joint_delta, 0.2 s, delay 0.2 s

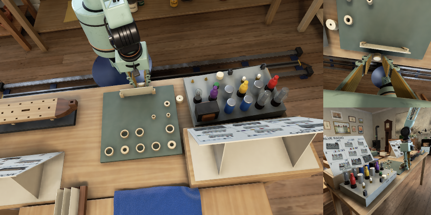R joints 19 35 126 5 25 14, 567 -172 42, -9 7 -99, -62 -79 0, 45. Torso joints 11. Base. Camera 1109 -458 880, -39 27 -88, 68 73 -8

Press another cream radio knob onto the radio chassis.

R500502501501495499460 B500500500
